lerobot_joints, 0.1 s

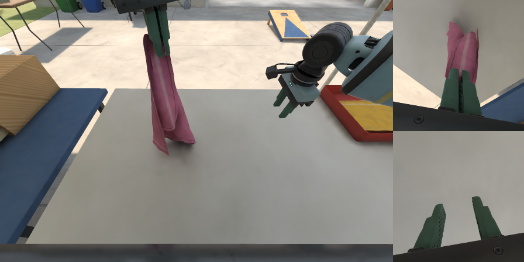R joints 116 47 -84 94 85 -89 -50, 572 -274 186, 14 1 -99, 98 10 14, 38. L joints 153 19 -97 85 117 -94 95, 499 66 405, 14 -1 -99, -49 87 -8, 3. Torso joints 409. Base. Head 0 50. Camera 189 0 531, 64 0 -77, 0 -100 0
{"right_j1.pos": 116.0, "right_j2.pos": 47.4, "right_j3.pos": -84.2, "right_j4.pos": 93.7, "right_j5.pos": 84.7, "right_j6.pos": -89.4, "right_j7.pos": -50.0, "right_grip.pos": 35, "left_j1.pos": 153.1, "left_j2.pos": 19.2, "left_j3.pos": -97.4, "left_j4.pos": 85.2, "left_j5.pos": 116.9, "left_j6.pos": -94.2, "left_j7.pos": 95.2, "left_grip.pos": 2, "t1.pos": 409.3, "forward.pos": 0.0, "left.pos": 0.0, "turn_left.pos": 0.0, "pan.pos": 0.0, "tilt.pos": 50.0}

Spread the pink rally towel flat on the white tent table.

{"right_j1.pos": 116.0, "right_j2.pos": 47.5, "right_j3.pos": -84.2, "right_j4.pos": 93.7, "right_j5.pos": 84.7, "right_j6.pos": -89.4, "right_j7.pos": -50.0, "right_grip.pos": 35, "left_j1.pos": 153.1, "left_j2.pos": 19.2, "left_j3.pos": -97.4, "left_j4.pos": 85.2, "left_j5.pos": 116.9, "left_j6.pos": -94.2, "left_j7.pos": 95.3, "left_grip.pos": 2, "t1.pos": 409.3, "forward.pos": 0.0, "left.pos": 0.0, "turn_left.pos": 0.0, "pan.pos": 0.0, "tilt.pos": 50.0}
